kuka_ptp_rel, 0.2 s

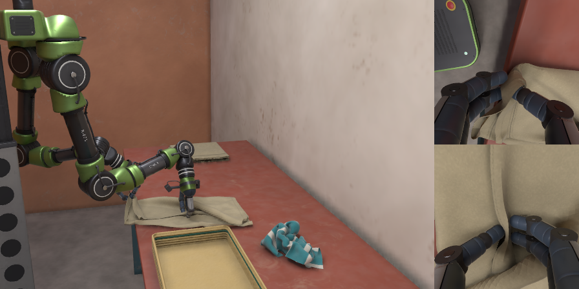R joints -5 6 98 -36 -112 -83, 483 -238 819, 2 8 -100, 24 97 8, 6, tips 0 -11 143, 12 12 145, -12 12 145. L joints -52 -18 122 -30 -63 -134, 345 -23 844, 15 -11 -98, 97 -19 17, 0, tips 0 5 142, 12 -8 145, -12 -8 145. Torso joints 634. Base. Camera -295 -1588 1539, 54 80 -28, 83 -56 0

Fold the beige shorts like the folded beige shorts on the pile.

R: PTP_REL {A1 -0.18, A2 0.02, A3 -0.07, A4 0.03, A5 -0.07, A6 0.19}
R: GRIP(0.0)
R: SET_thumb({thumb_x 0.0, thumb_y 3.5, thumb_z -1.1})
R: SET_index({index_x 0.0, index_y -3.3, index_z -1.2})
R: SET_middle({middle_x 0.0, middle_y -2.8, middle_z -1.3})
L: GRIP(0.1)
